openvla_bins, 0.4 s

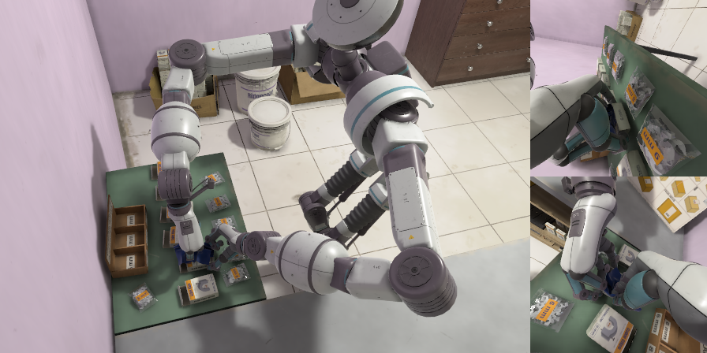R -220 213 1393, -10 42 90, 23 89 -38, 0, tips 20 49 154, 29 64 155, 5 63 154. L -176 245 1405, -71 60 38, 26 72 -64, 40, tips 22 -17 148, 23 -99 145, 9 -56 78. Base. Camera 2036, 3 -67 -74

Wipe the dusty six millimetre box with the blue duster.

140 151 109 128 128 128 0 128 128 128 128 128 128 128 128 128 128 128 128 128 128 128 55 128 128 128 128 128 128 128 128 128 128 128 128
